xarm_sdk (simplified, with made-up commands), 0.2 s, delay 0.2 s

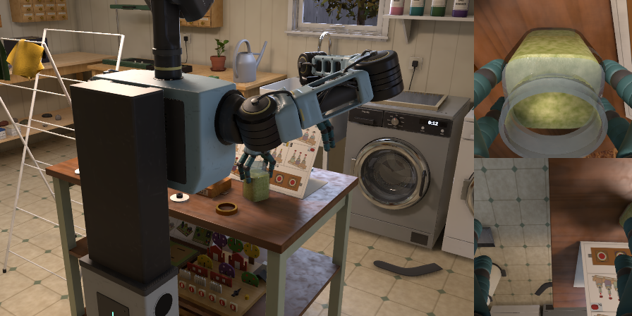R 454 -169 266, 0 0 -100, 0 100 0, 112, tips 19 -66 131, 19 66 131, -19 66 131, -19 -66 131. L 527 52 84, 0 0 -100, 93 -38 0, 71, tips 19 44 131, 19 -44 131, -19 -44 131, -19 44 131. Base. Camera -734 -727 678, 78 53 -34, 56 -83 1
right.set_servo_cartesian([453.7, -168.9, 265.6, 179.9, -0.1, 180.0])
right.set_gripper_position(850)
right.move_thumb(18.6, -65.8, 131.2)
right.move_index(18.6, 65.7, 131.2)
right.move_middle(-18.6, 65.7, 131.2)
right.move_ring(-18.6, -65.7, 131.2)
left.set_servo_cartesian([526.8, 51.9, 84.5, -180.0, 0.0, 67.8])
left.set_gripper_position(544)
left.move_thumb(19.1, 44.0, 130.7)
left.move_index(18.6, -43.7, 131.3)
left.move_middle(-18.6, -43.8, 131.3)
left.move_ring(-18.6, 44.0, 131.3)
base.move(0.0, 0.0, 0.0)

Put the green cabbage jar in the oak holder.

right.set_servo_cartesian([453.4, -168.4, 265.7, 180.0, 0.0, 180.0])
left.set_servo_cartesian([526.9, 59.4, 128.5, -179.9, 0.0, 68.0])
left.set_gripper_position(430)
left.move_thumb(19.0, 13.2, 125.8)
left.move_index(18.6, -1.0, 121.2)
left.move_middle(-18.6, -1.2, 121.3)
left.move_ring(-18.6, 0.2, 120.2)
base.move(0.1, -0.2, 0.0)
